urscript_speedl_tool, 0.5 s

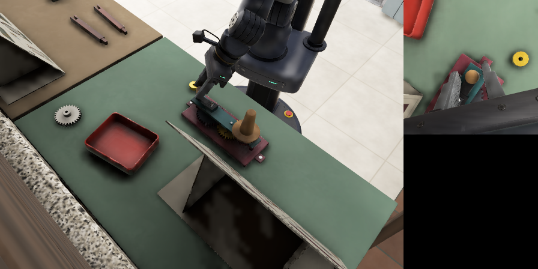R 33 669 635, -45 89 -8, -8 4 100, 35. Base. Camera 761, 5 81 58, 100 -6 0

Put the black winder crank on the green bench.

speedl(in_tool([-0.009, 0.001, 0.015, 0.00, 0.00, 0.01]), a=5)
rq_move(174)
set_base([0.000, 0.000, 0.000])
